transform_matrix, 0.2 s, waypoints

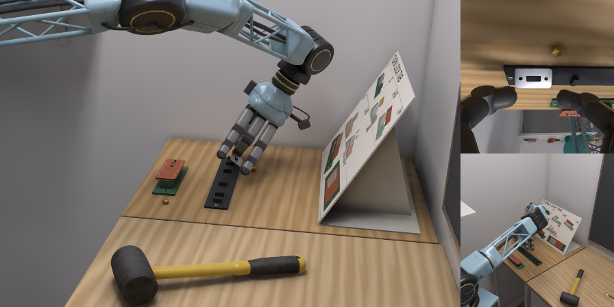R 779 198 41, -51 12 -85, -31 -95 5, 49, tips 0 -37 159, 30 123 159, 0 35 161, -30 123 159. Camera 405 -1407 604, 21 92 -33, 98 -20 4
matrix: 0.802 -0.307 -0.512 0.779 -0.287 -0.950 0.120 0.198 -0.524 0.051 -0.850 0.041; gripper: 0.049; thumb: 0.000 -0.037 0.159; index: 0.030 0.123 0.159; middle: 0.000 0.035 0.161; ring: -0.030 0.123 0.159

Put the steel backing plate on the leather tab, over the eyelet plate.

matrix: 0.800 -0.308 -0.516 0.785 -0.286 -0.950 0.123 0.202 -0.528 0.050 -0.848 0.036; index: 0.030 0.125 0.156; middle: 0.000 0.034 0.161; ring: -0.030 0.125 0.156
